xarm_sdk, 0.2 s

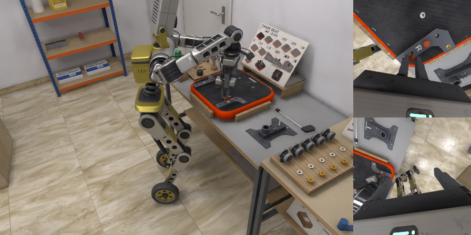R 392 -361 439, 0 0 -100, -38 -93 0, 110. L 402 -64 139, 0 0 -100, 95 -32 0, 16. Base. Camera 245 -1496 1127, -8 78 -62, 100 4 -7
right.set_servo_cartesian([392.1, -360.6, 439.5, -179.8, 0.0, -22.3])
right.set_gripper_position(850)
left.set_servo_cartesian([402.0, -64.3, 138.5, 179.9, -0.1, 71.1])
left.set_gripper_position(127)
base.move(0.0, 0.0, 0.0)

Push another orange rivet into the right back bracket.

left.set_servo_cartesian([402.2, -64.6, 135.6, 179.9, -0.1, 71.1])
left.set_gripper_position(2)
